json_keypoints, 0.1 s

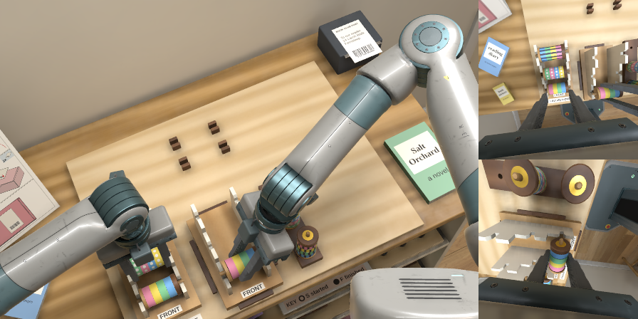R 407 74 93, 0 38 -92, -100 1 1, 40. L 448 237 179, 0 0 -100, 0 -100 0, 54. Base. Camera -10 209 1279, 47 -17 -87, -42 -90 -5
{"right": {"points": [407.2, 27.5, 204.1, 437.1, 73.1, 93.1, 376.8, 74.0, 93.6]}, "left": {"points": [448.4, 237.5, 299.2, 447.9, 200.2, 179.4, 448.0, 273.7, 179.1]}, "base": [0.0, 0.0, 0.000]}

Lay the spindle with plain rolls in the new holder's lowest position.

{"right": {"points": [406.2, 22.6, 190.5, 434.0, 72.2, 81.2, 378.7, 73.0, 81.5]}, "left": {"points": [448.3, 237.2, 299.3, 447.9, 200.1, 179.4, 448.0, 273.6, 179.2]}, "base": [0.0, -0.1, 0.000]}
